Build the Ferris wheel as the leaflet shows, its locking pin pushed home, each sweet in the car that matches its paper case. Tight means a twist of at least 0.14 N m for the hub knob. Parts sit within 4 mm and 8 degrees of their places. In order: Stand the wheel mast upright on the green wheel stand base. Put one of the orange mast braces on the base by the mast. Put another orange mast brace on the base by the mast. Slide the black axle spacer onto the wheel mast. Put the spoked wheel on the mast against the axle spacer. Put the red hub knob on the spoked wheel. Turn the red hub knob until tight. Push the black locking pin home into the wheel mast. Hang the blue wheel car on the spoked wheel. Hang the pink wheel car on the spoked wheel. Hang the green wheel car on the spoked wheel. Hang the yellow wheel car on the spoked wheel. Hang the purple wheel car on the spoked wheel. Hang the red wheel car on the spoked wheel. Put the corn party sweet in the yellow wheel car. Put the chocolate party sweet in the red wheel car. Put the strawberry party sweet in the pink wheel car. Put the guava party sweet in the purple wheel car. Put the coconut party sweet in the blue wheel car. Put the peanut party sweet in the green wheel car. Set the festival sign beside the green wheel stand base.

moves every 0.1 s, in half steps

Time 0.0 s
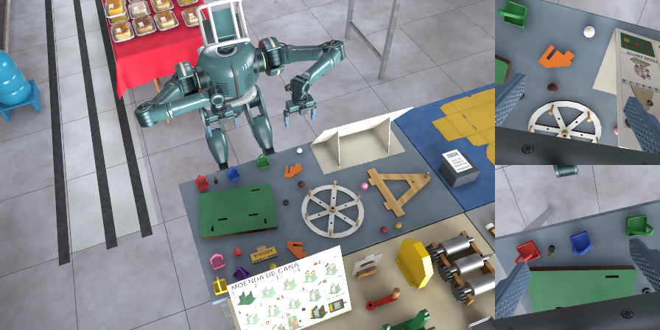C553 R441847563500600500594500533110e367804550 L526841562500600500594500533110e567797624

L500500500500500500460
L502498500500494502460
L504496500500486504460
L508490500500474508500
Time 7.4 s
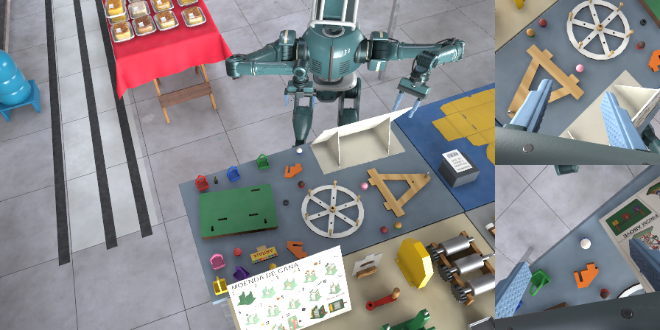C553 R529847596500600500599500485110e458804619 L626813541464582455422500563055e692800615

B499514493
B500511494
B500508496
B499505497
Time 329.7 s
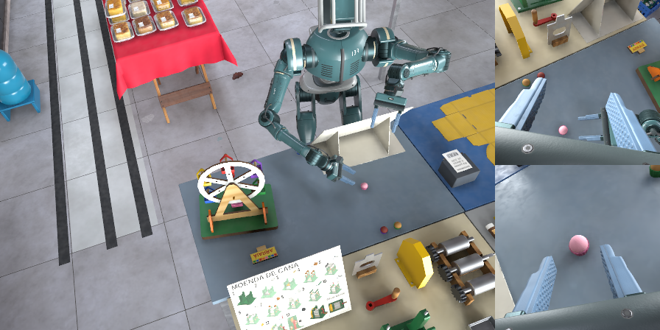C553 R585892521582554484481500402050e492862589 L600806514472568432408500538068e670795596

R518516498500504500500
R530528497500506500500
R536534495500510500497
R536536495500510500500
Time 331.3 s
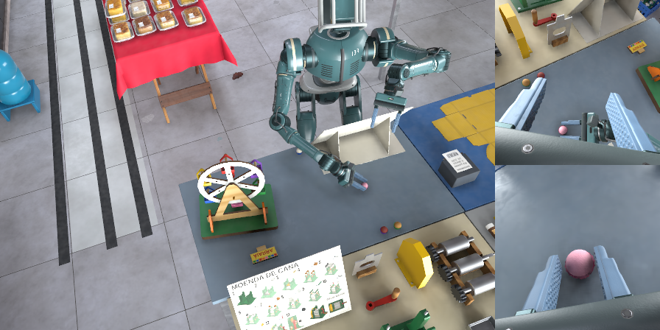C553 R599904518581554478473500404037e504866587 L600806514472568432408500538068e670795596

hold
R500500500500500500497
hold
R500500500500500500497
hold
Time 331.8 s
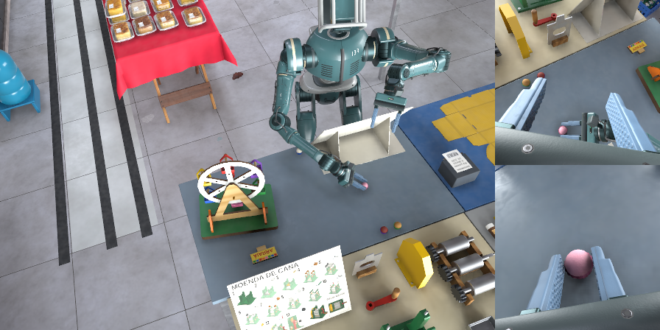C553 R599904518581554478473500404031e504866587 L600806514472568432408500538068e670795596

hold
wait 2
R500486500
R498470498
R486452496500502496500
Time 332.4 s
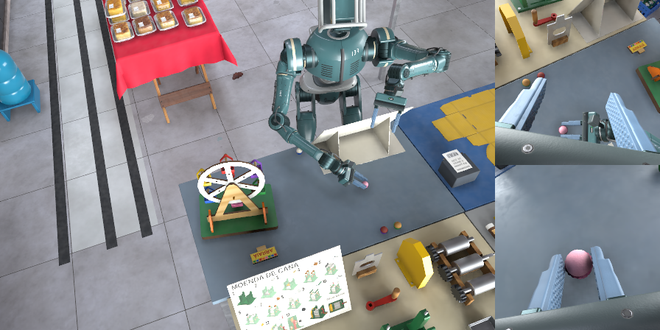C553 R599900518581554477473500404030e503865587 L600806514472568432408500538068e670795596

R468448497500502492500
R434460495500502484500
R404476496502504480500
R382486497499508476500
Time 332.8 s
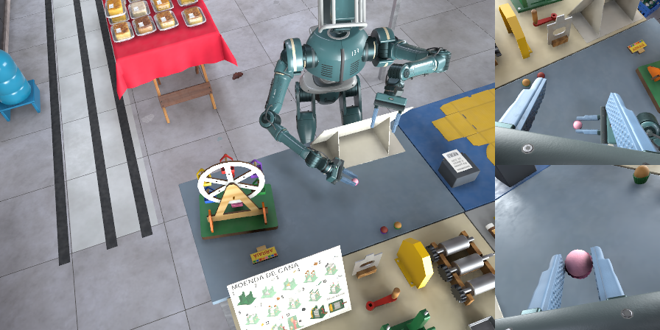C553 R583892517586545475470504405030e492865591 L600806514472568432408500538068e670795596

R378486499495512476500
R376488501492518480500
R378486503490522484500
R376486505488524486500
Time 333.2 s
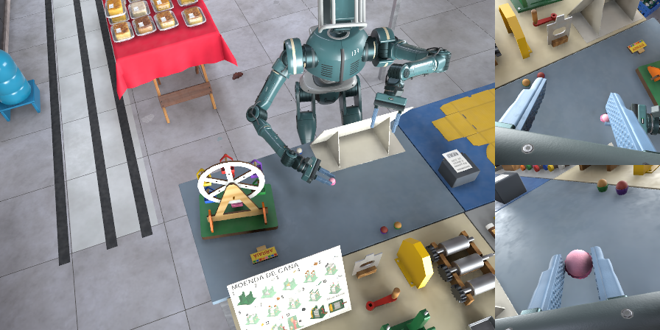C553 R557889517587531461458503409030e476869604 L600806514472568432408500538068e670795596

R376486505488526486500
R378486505488526488500
R376484507490528488500
R374484507492528488500
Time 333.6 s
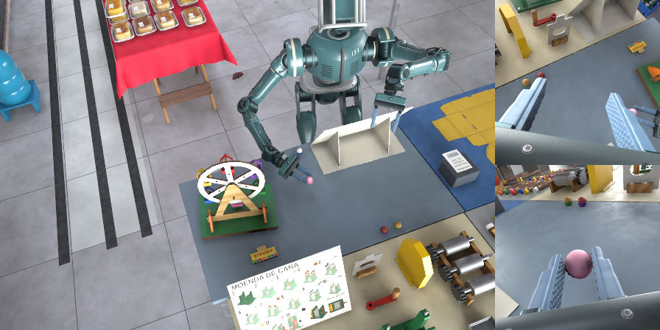C553 R531886518579519442441501419030e465870620 L600806514472568432408500538068e670795596

R374486505494530490500
R374486503494532492500
R374488501492532492500
R370490499492534492500
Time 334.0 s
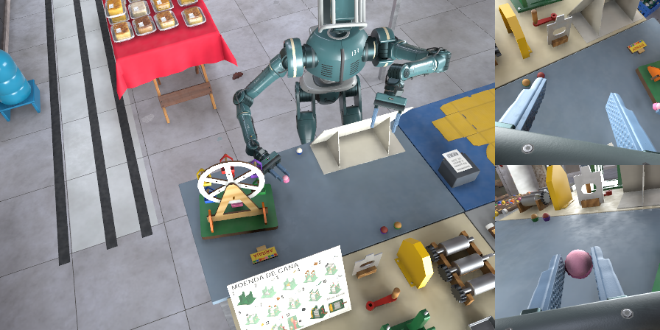C553 R504884519565511425424502435030e459869634 L600806514472568432408500538068e670795596

R368494495492538494500
R370494491494540496500
R370498487494542496500
R370500481494542498500
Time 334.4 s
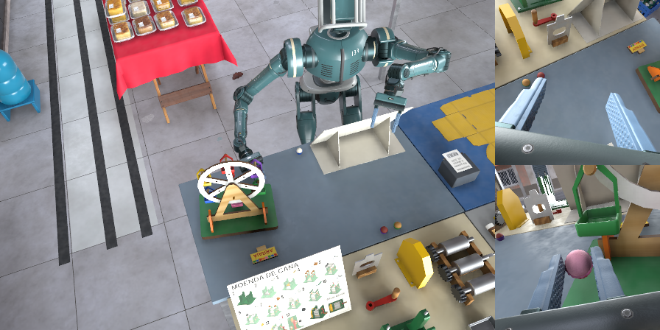C553 R476883517541506409409502459030e459871642 L600806514472568432408500538068e670795596

R371504477496542502500
R387502476498538504500
R412504478500532504500
R436504481500524502500
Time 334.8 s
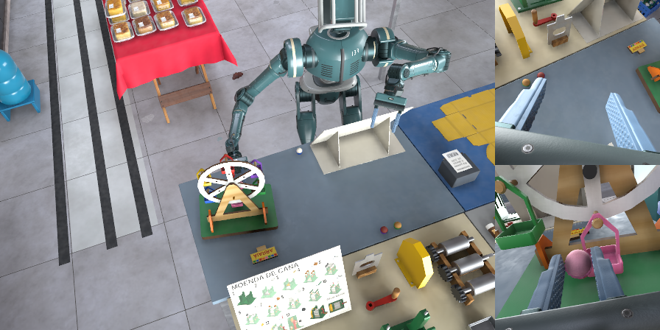C553 R454884512517506402401500483030e460873641 L600806514472568432408500538068e670795596

R460504487500516502500
R480502494
hold
hold
hold
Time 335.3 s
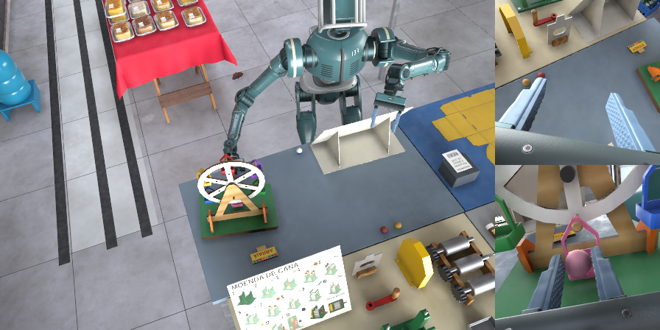C553 R451885511512506401401499488030e461873639 L600806514472568432408500538068e670795596

hold
hold
R502500500
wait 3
R498502490500500498500
R498504478500502496500
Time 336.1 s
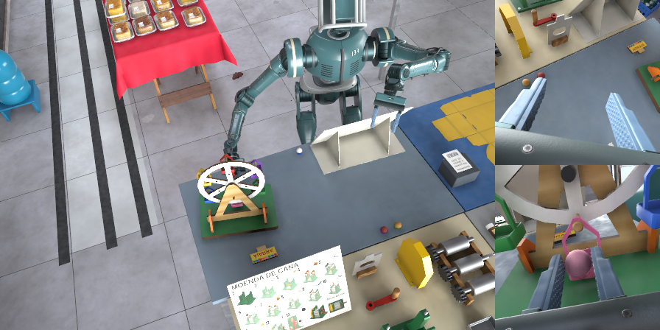C553 R451885511512506401401500488030e461873638 L600806514472568432408500538068e670795596

R497504470500502496500
R499504466500500496500
R499504464
R501506466
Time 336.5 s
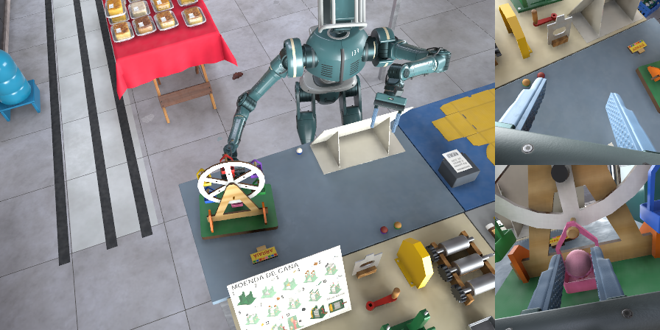C553 R451886504512506401401502488030e464874631 L600806514472568432408500538068e670795596

R501510476
R500516488
R500518496
R502516498
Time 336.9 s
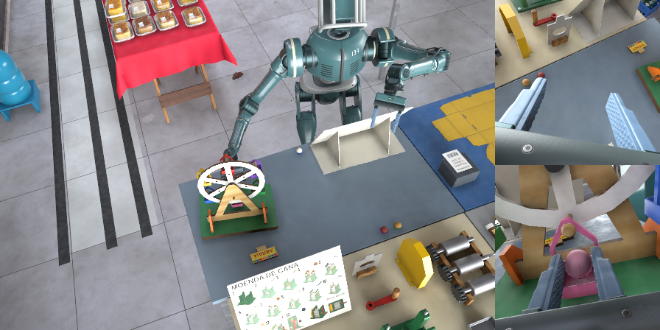C553 R451889500512506401401502488030e467875626 L600806514472568432408500538068e669795596

R500510498
hold
hold
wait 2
R500502502
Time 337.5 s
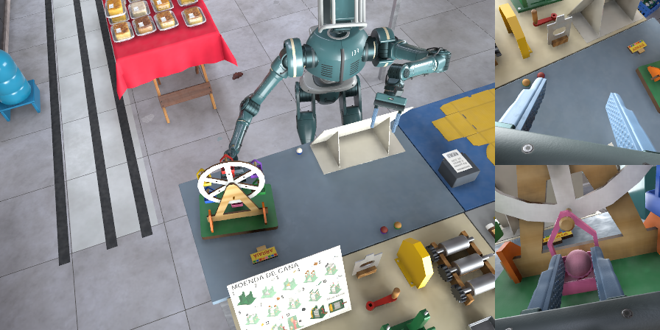C553 R451890500512506401401502488030e468875626 L600806514472568432408500538068e670795596

R500504502
R500504500
hold
R500500500500500500510
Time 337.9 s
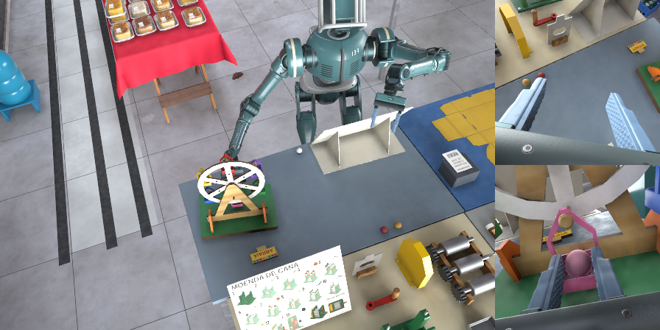C553 R451890500512506401401502488031e468876626 L600806514472568432408500538068e670795596

hold
hold
hold
R500498500
